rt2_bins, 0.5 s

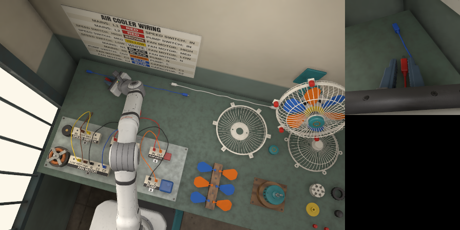R 729 321 20, 26 81 -53, 95 -31 0, 18. Base. Camera 294 -116 1255, 26 6 -96, 24 -97 0

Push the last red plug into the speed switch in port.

0 128 129 124 128 128 128 255 128 128 128
